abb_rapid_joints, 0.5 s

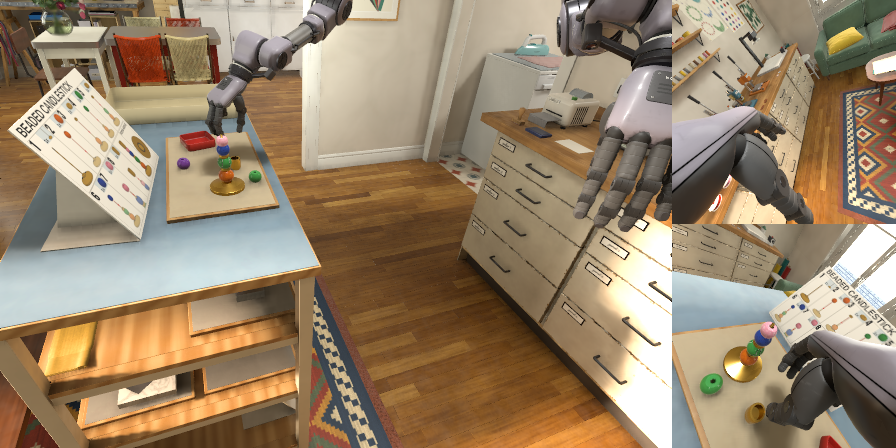R joints -16 15 92 4 -40 17, 380 -381 135, 1 0 -100, 98 -18 1, 44, tips 15 17 124, 23 77 125, 5 76 125, -11 41 61, -27 38 55. L joints 22 22 85 23 -70 -2, 593 424 332, 0 0 -100, -100 0 0, 96, tips 15 12 123, 26 -105 124, 5 -106 125, -16 -106 122, -40 -102 103. Torso joints 786. Base. Camera 1092 346 542, -72 -38 -58, -51 86 6
T_ROB_R: MoveAbsJ [-16.1,14.8,92.4,4.3,-39.8,16.9], vmax, fine, tool0;
T_ROB_R: g_MoveTo 44.4;
T_ROB_R: Set_thumb [15.0,17.2,124.4];
T_ROB_R: Set_index [23.2,77.2,125.3];
T_ROB_R: Set_middle [5.0,76.0,124.8];
T_ROB_R: Set_ring [-11.5,40.9,61.0];
T_ROB_R: Set_little [-27.3,38.4,55.1];
T_ROB_L: MoveAbsJ [22.0,22.5,84.7,23.2,-70.1,-2.2], vmax, fine, tool0;
T_ROB_L: g_MoveTo 96.0;
T_ROB_L: Set_thumb [15.0,12.0,123.1];
T_ROB_L: Set_index [25.9,-105.4,124.4];
T_ROB_L: Set_middle [5.0,-106.2,125.3];
T_ROB_L: Set_ring [-16.1,-106.3,121.7];
T_ROB_L: Set_little [-39.7,-102.0,103.2];
Set_torso [786.4];
Set_base [0.0,0.0,0.0];

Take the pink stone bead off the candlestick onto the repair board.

T_ROB_R: MoveAbsJ [-6.3,8.1,95.7,-0.2,-53.0,14.0], vmax, fine, tool0;
T_ROB_R: g_MoveTo 49.9;
T_ROB_R: Set_thumb [15.0,14.5,124.3];
T_ROB_R: Set_index [22.9,79.0,125.3];
T_ROB_R: Set_middle [5.0,79.1,125.6];
T_ROB_R: Set_ring [-11.4,40.0,65.8];
T_ROB_R: Set_little [-27.3,37.4,59.1];
T_ROB_L: MoveAbsJ [21.9,22.4,84.8,23.1,-70.1,-2.1], vmax, fine, tool0;
Set_base [0.1,0.1,0.0];
